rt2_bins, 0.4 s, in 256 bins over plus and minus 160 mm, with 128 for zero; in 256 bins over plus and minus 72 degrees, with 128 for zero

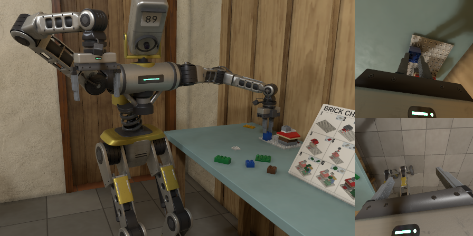R 368 -324 343, 0 0 -100, 0 -100 0, 110. L 195 623 57, 1 1 -100, 14 99 1, 25. Base. Camera 1286 -647 497, -81 54 -23, 55 84 1

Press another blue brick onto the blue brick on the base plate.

0 128 128 128 128 128 128 0 128 128 140 129 128 128 163 128 128 128
